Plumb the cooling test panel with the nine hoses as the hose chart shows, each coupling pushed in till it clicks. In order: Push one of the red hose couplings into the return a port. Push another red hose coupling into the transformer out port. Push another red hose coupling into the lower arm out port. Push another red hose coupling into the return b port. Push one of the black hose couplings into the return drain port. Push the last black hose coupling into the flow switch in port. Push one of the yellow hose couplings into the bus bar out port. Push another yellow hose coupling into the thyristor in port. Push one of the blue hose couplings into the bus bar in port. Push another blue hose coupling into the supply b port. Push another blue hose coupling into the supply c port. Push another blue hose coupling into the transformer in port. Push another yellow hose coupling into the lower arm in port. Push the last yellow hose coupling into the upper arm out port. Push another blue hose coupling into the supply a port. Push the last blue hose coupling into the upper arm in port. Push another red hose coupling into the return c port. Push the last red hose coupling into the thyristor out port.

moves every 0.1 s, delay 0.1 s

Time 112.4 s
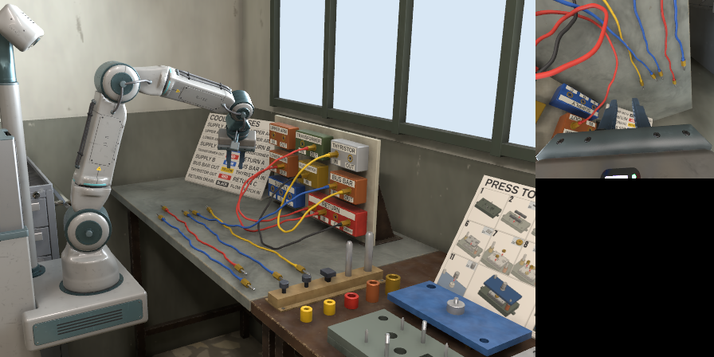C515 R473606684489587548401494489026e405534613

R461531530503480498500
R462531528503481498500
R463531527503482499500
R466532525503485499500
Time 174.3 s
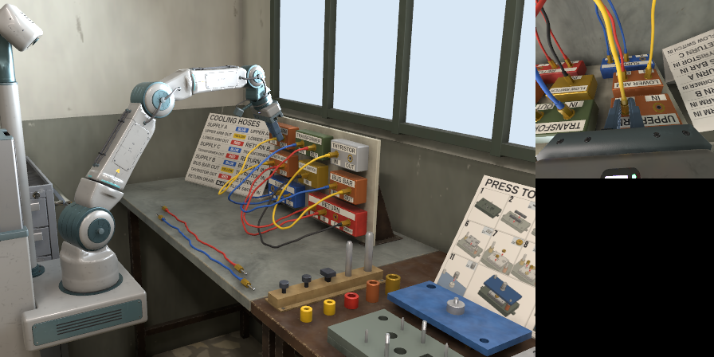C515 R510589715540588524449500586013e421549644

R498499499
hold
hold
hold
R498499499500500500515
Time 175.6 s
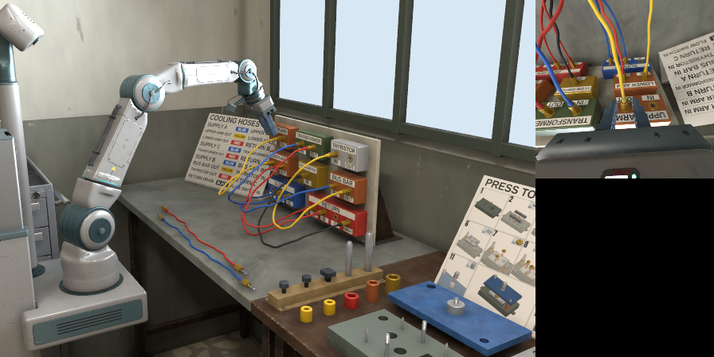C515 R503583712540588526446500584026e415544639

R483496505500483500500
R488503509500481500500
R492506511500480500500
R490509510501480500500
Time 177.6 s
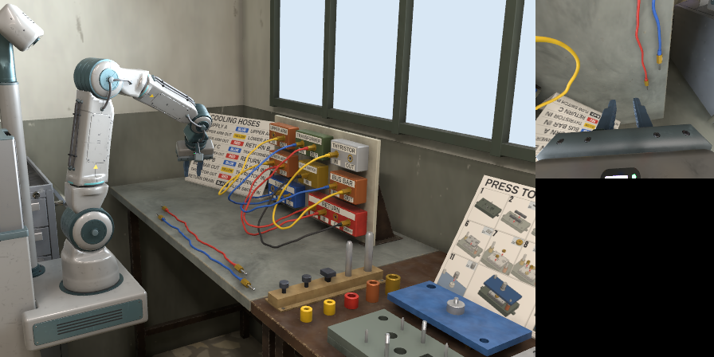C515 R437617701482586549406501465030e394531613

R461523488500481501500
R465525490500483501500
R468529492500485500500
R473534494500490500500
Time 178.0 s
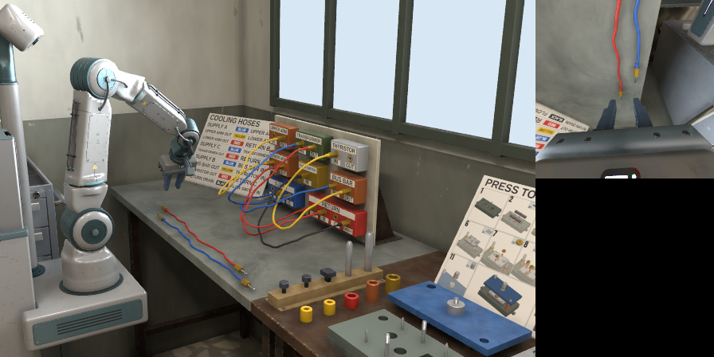C515 R421628696470585543419500442030e392531613

R479535495500495500500
R487527496
R494514498
hold
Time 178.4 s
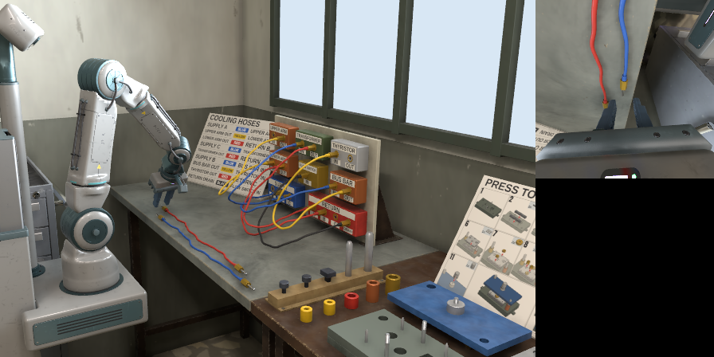C515 R413640695467585541423501437030e395532616

hold
hold
hold
R501510499500497501500
R502519499500495501500
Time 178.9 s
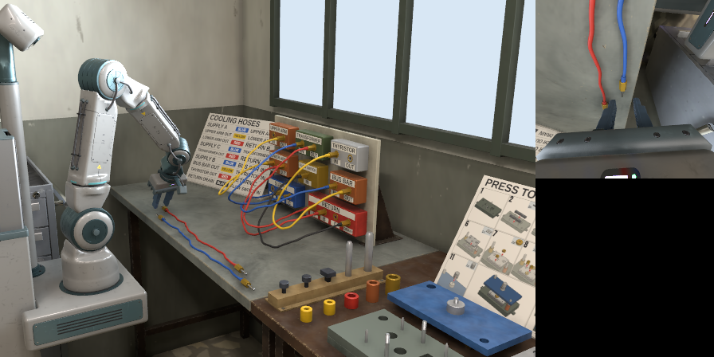C515 R413640695467585541423501436030e396532616

R503523499499496501500e516506516
R501519499500498500500
R499515499
R500513500500500500500
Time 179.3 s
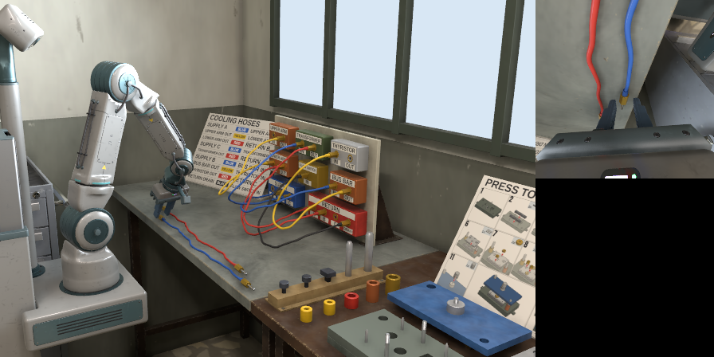C515 R414649694464585539426500432030e402534622

R500508500
R500503500
hold
R500501500500500500470
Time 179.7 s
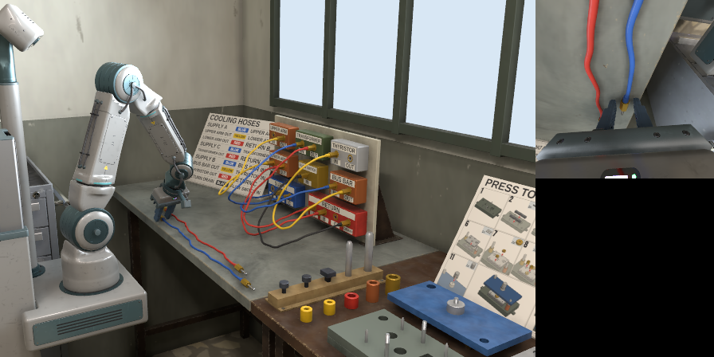C515 R414651694464585539426500432030e404535623

hold
hold
hold
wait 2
R500484500499500500500
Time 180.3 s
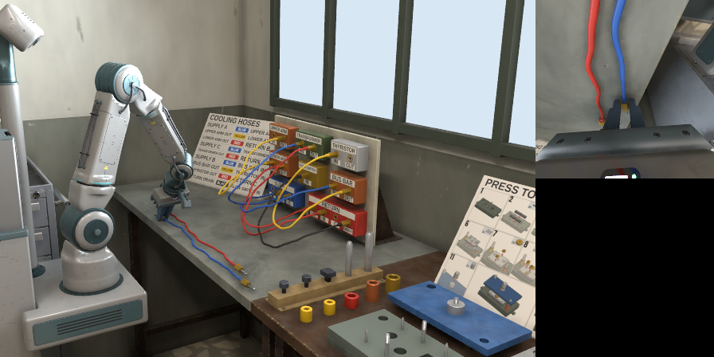C515 R414651694464585539426500432015e404535623

R503469500498501499500
R515467502496503494500
R528478504493505489500
R535489506490507486500
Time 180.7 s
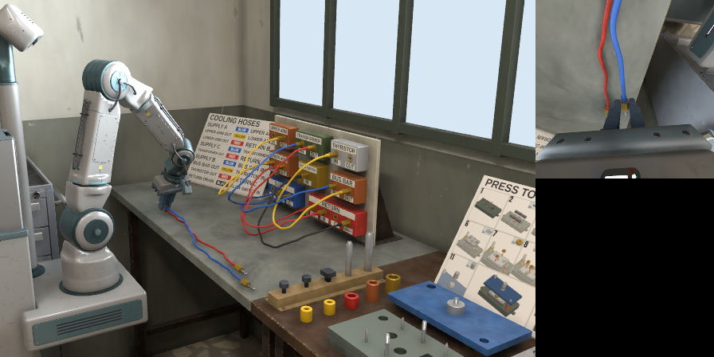C515 R418641695470588537424501435015e398533619

R536496506489509485500
R536499505489509486500
R534500505490509487500
R522500503494506491500
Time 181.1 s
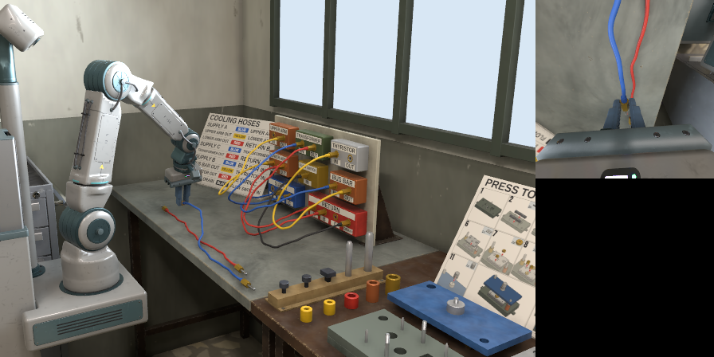C515 R433639697492597525418507443015e398533621

hold
hold
hold
hold
hold
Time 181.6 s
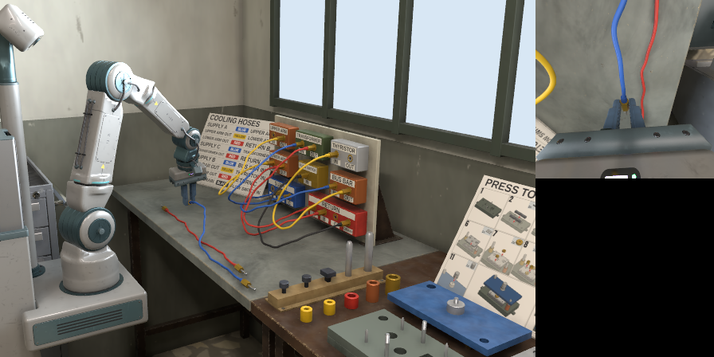C515 R436639698498598522416510446015e398534623

R510500501497505496500
R519500503494511491500
R522499505495515489500
R518498504497516488500
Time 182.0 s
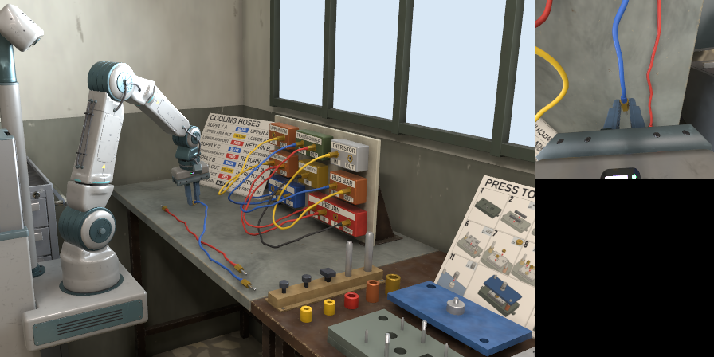C515 R441639699507598516412514454015e399534625

R514498503498516489500
R510499504499517489500
R507499503501517490500
R504498502502517490500
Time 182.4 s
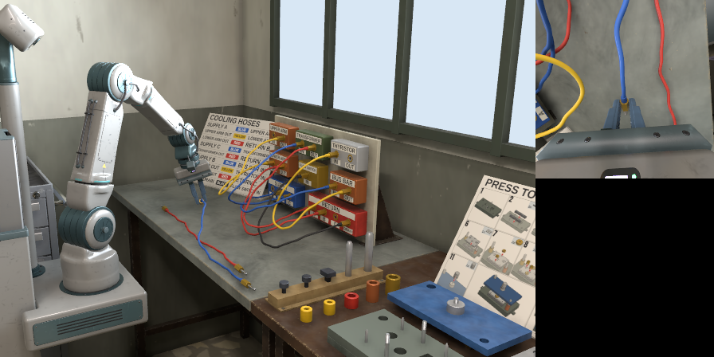C515 R447639700526596510407527475015e397535628

R502498502502517490500
R501498502502517489500
R499498502502516489500
R498498501502516489500
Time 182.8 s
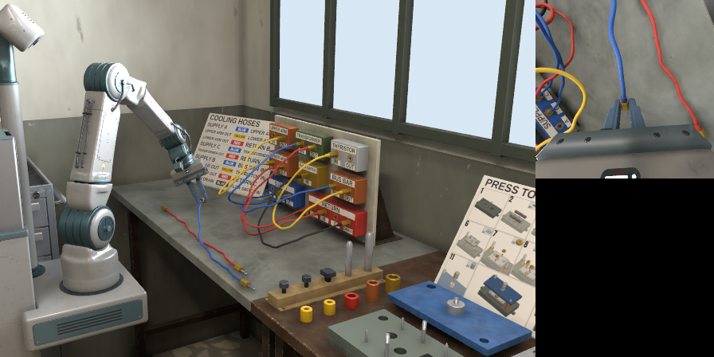C515 R448638701541591505409541499015e394535631

R497498501502517489500
R497497502502517489500
R498496503501516488500
R498496504501515488500
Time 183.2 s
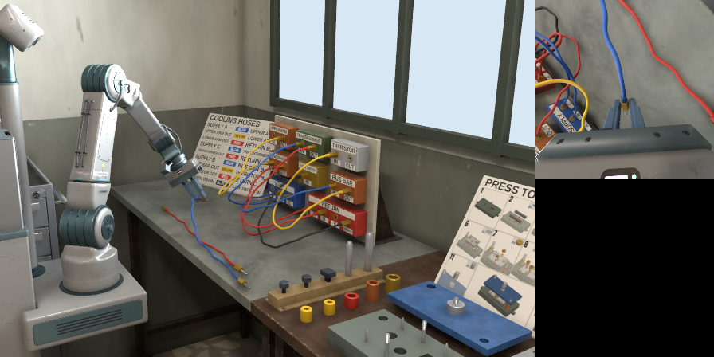C515 R446637702555583496419555520015e391536635

R499496506500515488500
R500495507500515487500
R502494510500515486500
R504492513499514486500
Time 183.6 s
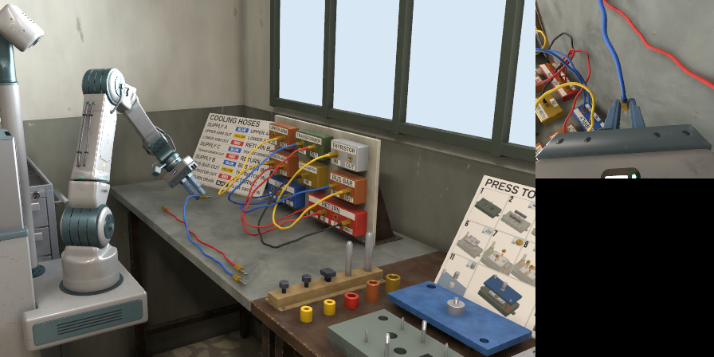C515 R446635704567572484436568536015e388540644

R508489520499512485500
R512488527498510483500
R521487532498508483500
R531489532497506484500
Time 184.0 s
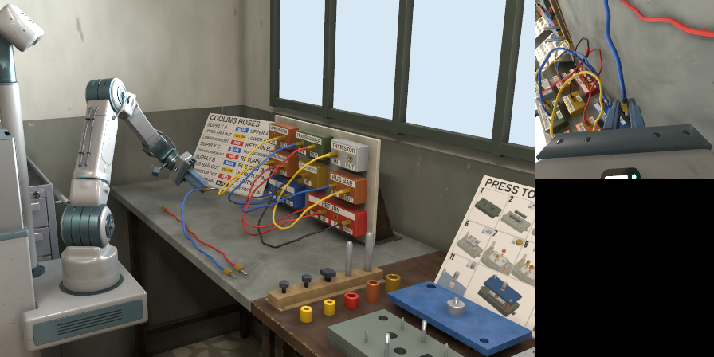C515 R450631713577556470459580544015e385548658

R540497524498503488500
R545505514498501493500
R548510505
R546512501
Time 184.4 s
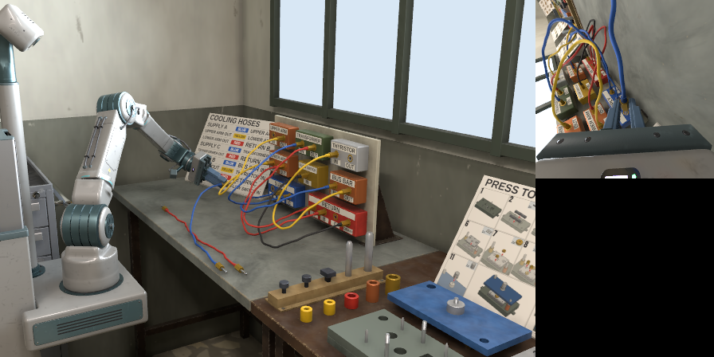C515 R466630722583543465474586543015e388560672

R541512500
R536511499
R534510499
R531509499
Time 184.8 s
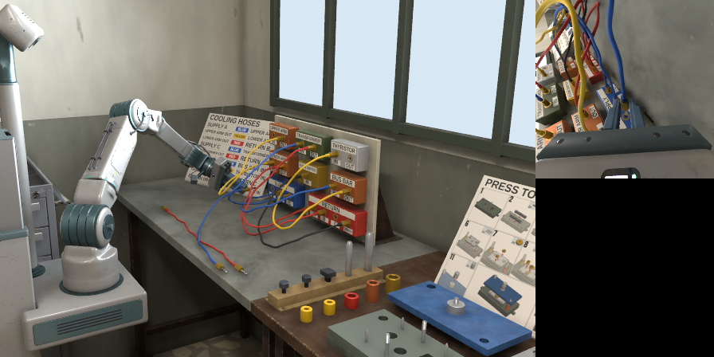C515 R483635722583543465474586543015e396566676

R520506500
hold
hold
hold
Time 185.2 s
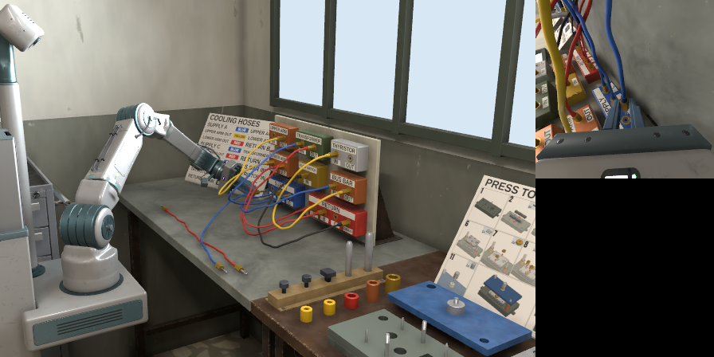C515 R490637722583543465473586543015e401569677

R507499503
R513497507
R516498508
R513499508
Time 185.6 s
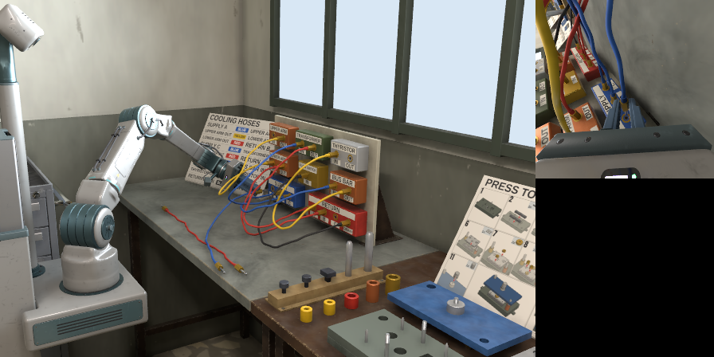C515 R493636724583543465473586543015e403570678

R513500508
R513500508
R515500509
R516500509
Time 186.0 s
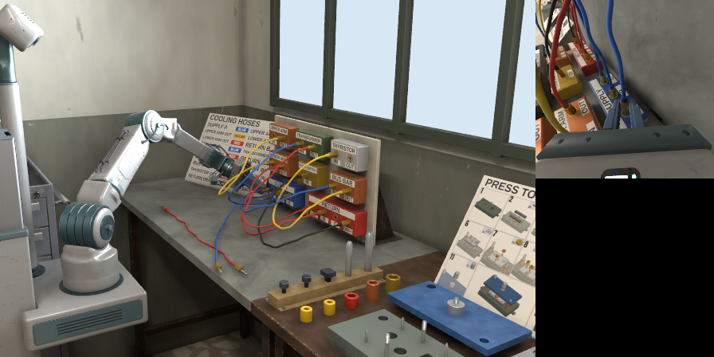C515 R498636727583543465474586543015e406575680

R517501510
R517501510
R513501507
R509500505
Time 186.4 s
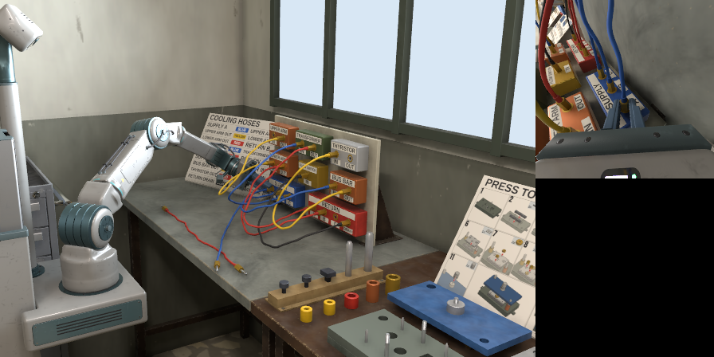C515 R502636730582543463474586543015e410580682

R504500502
R500500499
R500500498
R500500499
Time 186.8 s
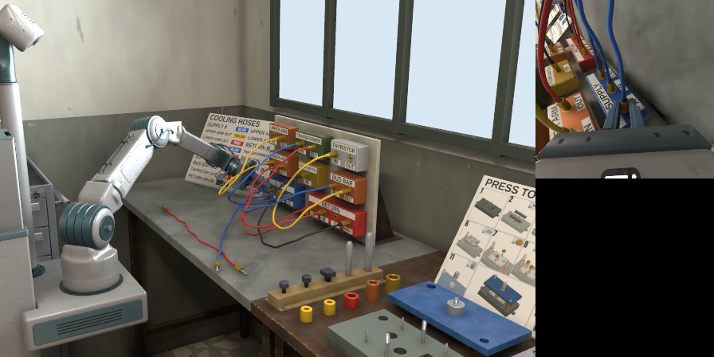C515 R502636730583543465473586543015e410579682

R500500499
hold
R500500499500500500515
R500500499500500500511
hold
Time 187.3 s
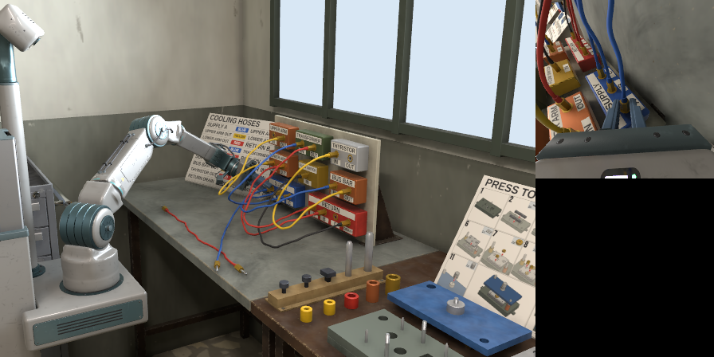C515 R502636730583543465473586543028e409578681

R500500500
R498499500
R486495501
R472490502
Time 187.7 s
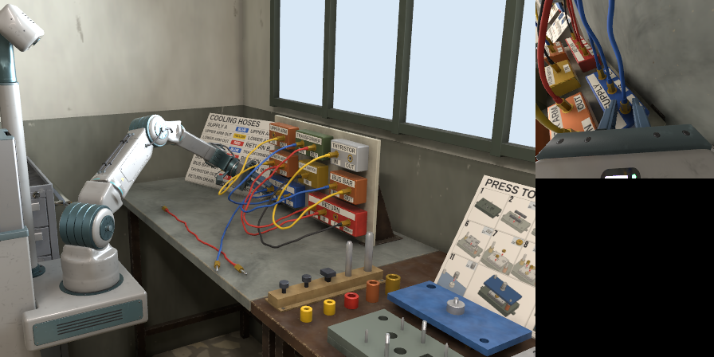C515 R502636729583543465473586543026e409578681

R461487502
R459488499
R455490495
R451491490
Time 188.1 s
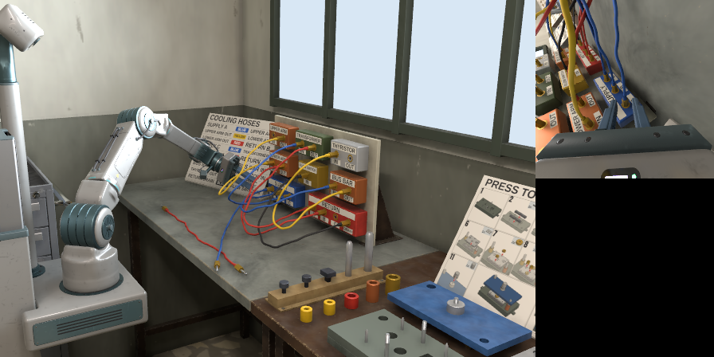C515 R486631730583543465473586543026e401571679

R448493486
R448495482501500502500
R449498478502499506500
R451498474502500508500
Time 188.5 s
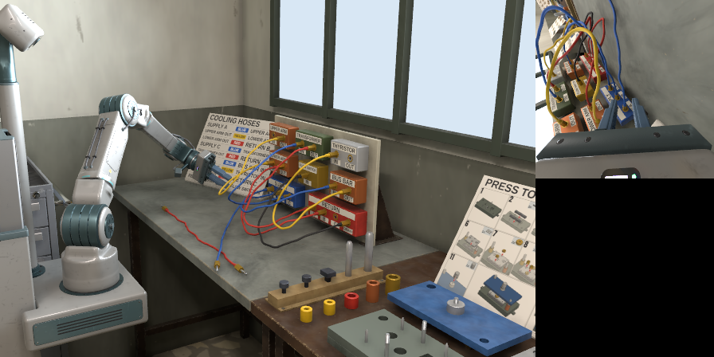C515 R465629724583545466471585544026e389561673

R459497465504504510500
R468496458506509510500
R481494454507514508500
R490493455507518506500
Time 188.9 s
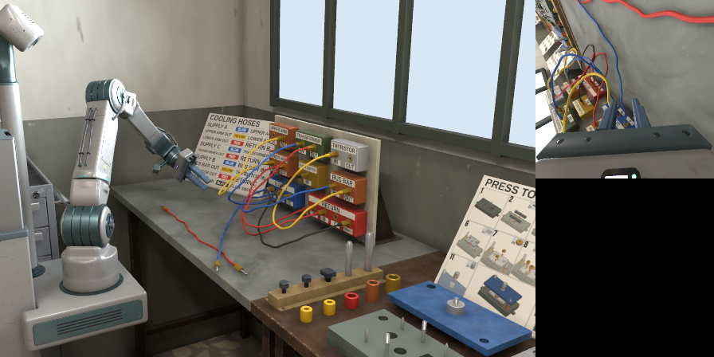C515 R449628709574557465464578552026e385549659

R496493457507519504500
R498492457508519503500
R499492458508519502500
R499491458508520502500
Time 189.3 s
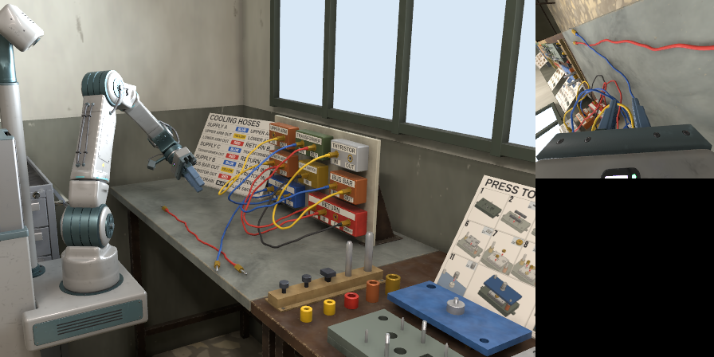C515 R447625691560565454476570568026e386542648

R498492459508519501500
R498492460508519500500
R499493461507519500500
R500493462507519500500
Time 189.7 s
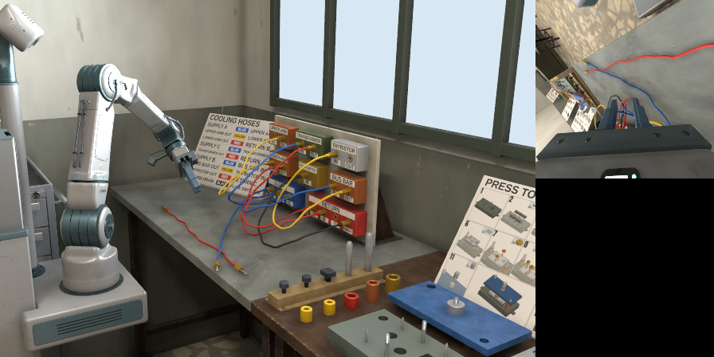C515 R446621674546572448495561579026e388537636

R502494463508518499500
R502495465508518498500
R503497467507519497500
R504498468507519496500
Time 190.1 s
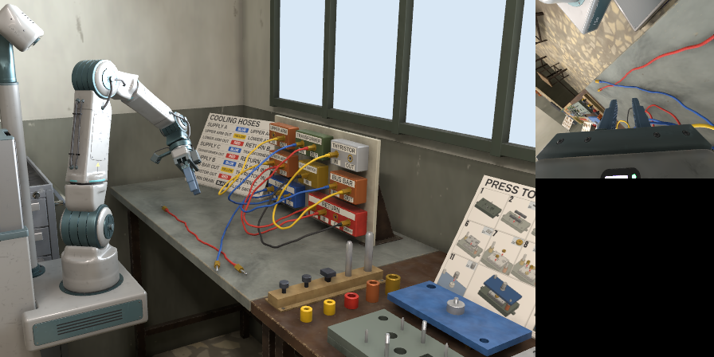C515 R447619659533577446518551584026e389533625

R505499469506518496500
R506499469506518496500
R507500471506518496500
R508501472506519495500
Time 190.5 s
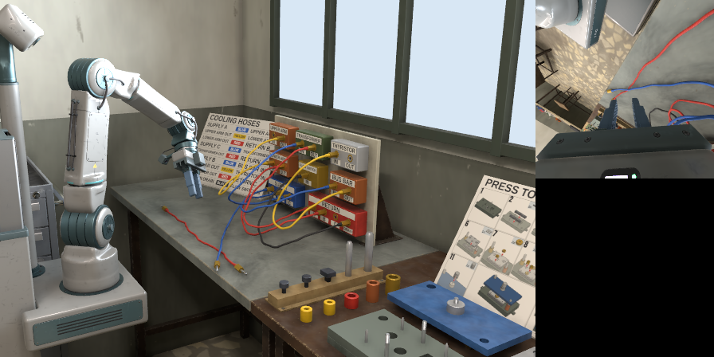C515 R449619646523581445543542580026e389532616

R509502474505519494500
R510503475505518494500
R511504476505518494500
R512505476504518493500
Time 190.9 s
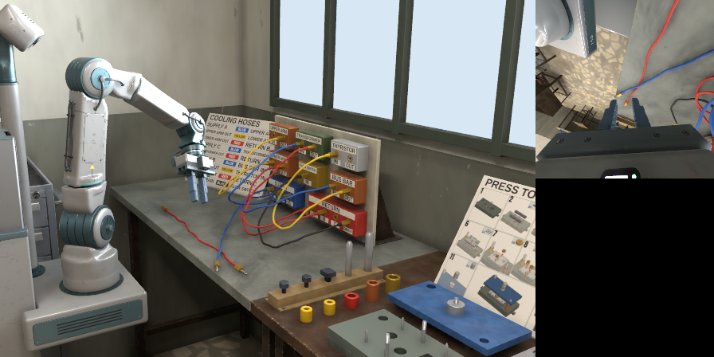C515 R453620635515583447566532568026e389531611

R513506478504518493500
R514506478503518493500
R514506479503518493500
R514507479502518492500
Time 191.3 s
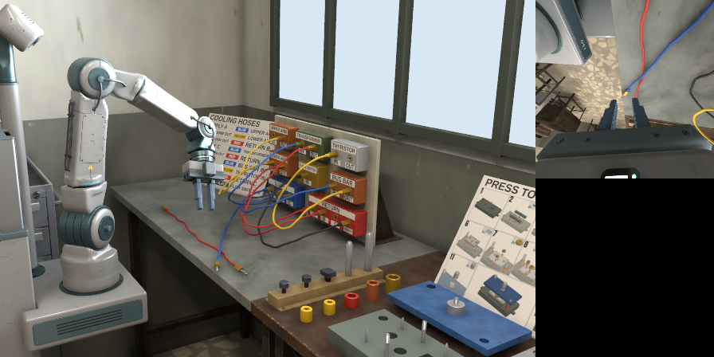C515 R459622626510585448584521550026e391531610

R514507479502518492500
R514508478501518492500
R514510477501518492500
R513512476500518492500
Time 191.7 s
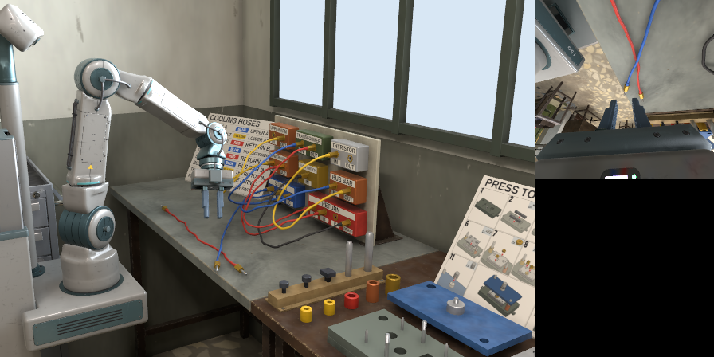C515 R464626617505585448596510526026e393531612

R512517474500517493500
R509522473499515494500
R503528474500509496500e512504517
R498529478500504498500e510504515
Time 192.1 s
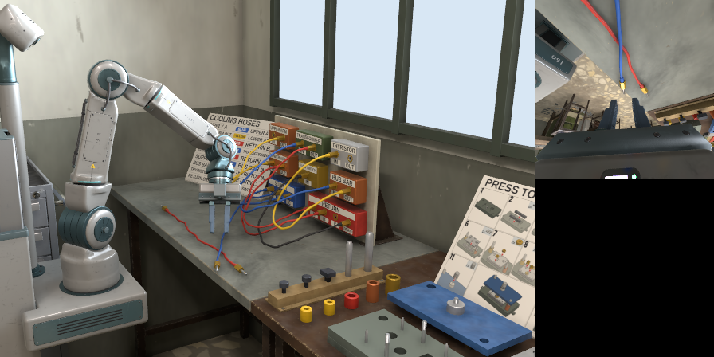C515 R469634606501585447600501503026e398533618

R497519488
R499507495
hold
R500500500
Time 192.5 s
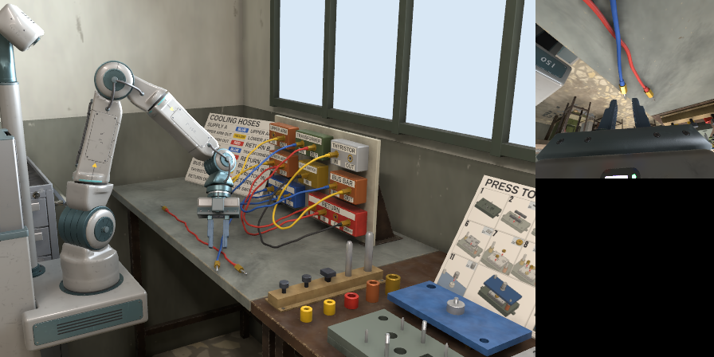C515 R468640601501585447600500501026e401534622

R500502500500499500500
R500510497500497500500
R499518495500496500500
R499521495500497500500
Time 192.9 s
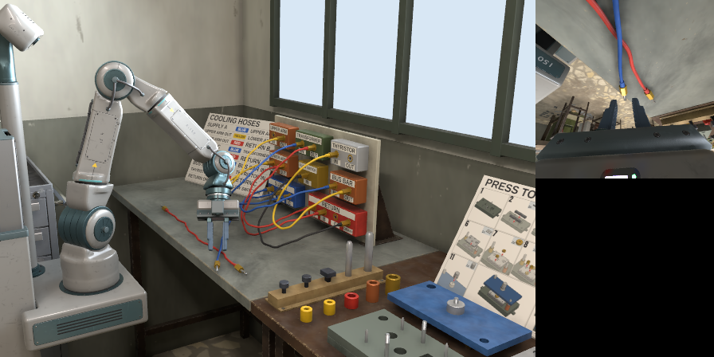C515 R468643601502585447600500504026e401534623

R499519497500498500500
R500516499
R500514500
R500508500
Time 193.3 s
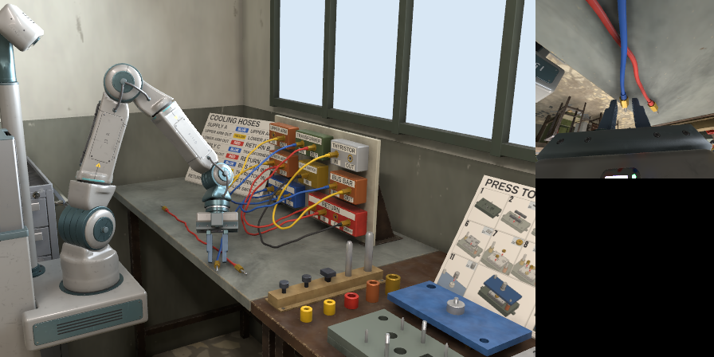C515 R468651600503585447600500507026e405536628

hold
hold
R500502500500500500474
hold
hold
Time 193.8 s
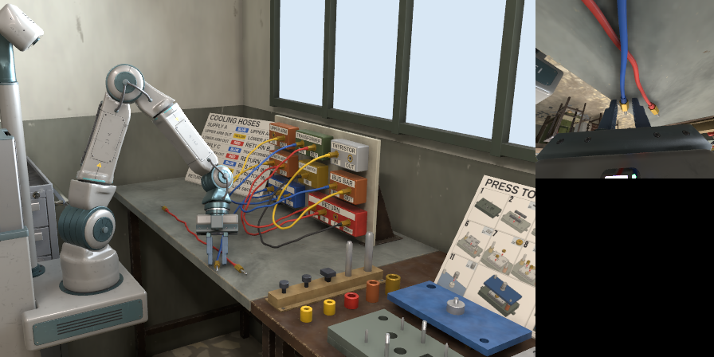C515 R468652600504585447600500507026e406537629

hold
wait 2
R500485500
R500468502501498500500
R500457511501495500500
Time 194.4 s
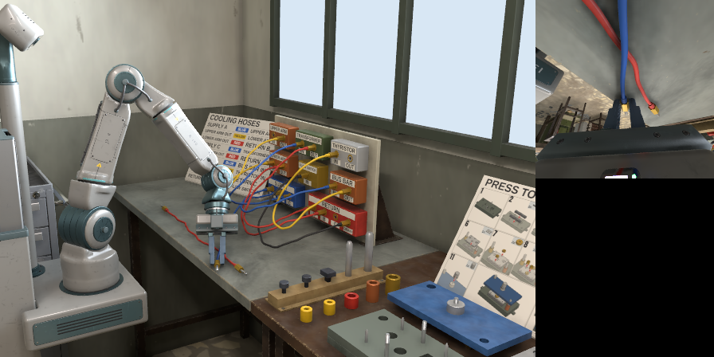C515 R468650600504585447600500507015e405536628

R500457522500491501500
R500460534499487501500
R498464537499485500500
R499477526499489500500
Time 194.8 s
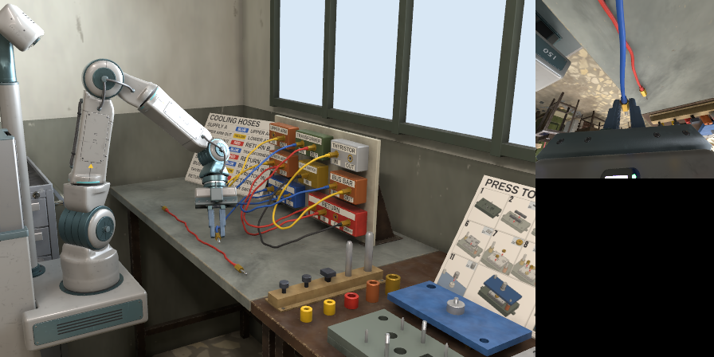C515 R468633608510585448598500519015e395532614

hold
hold
hold
R498485517501494500500
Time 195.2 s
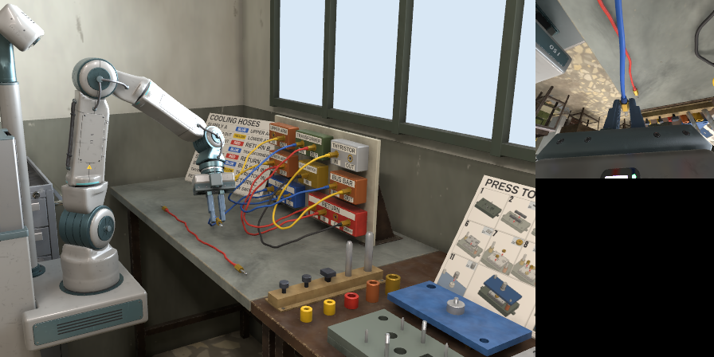C515 R468627615515585449596500528015e392531610

R497471535501487499500
R497463544501482499500
R499465545500482500500
R500467547500482501500
